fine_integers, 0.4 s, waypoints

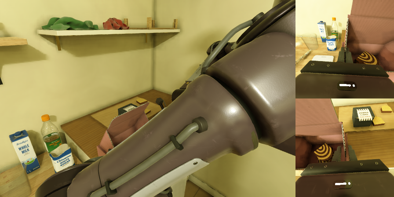R 528 -23 1026, 80 3 -61, 5 -100 2, 22. L 518 194 1013, 98 0 -22, 0 -100 -2, 2. Base. Camera 72 444 1472, 64 -65 -41, -71 -70 0
52837,-2274,102560,-28071,-830,-13914,2225,51823,19387,101345,-24409,174,-19558,219,0,0,0

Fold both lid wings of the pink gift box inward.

50135,-2438,104560,-28076,-831,-13923,2226,51848,19391,101334,-24340,149,-19648,49,1,-22,-1
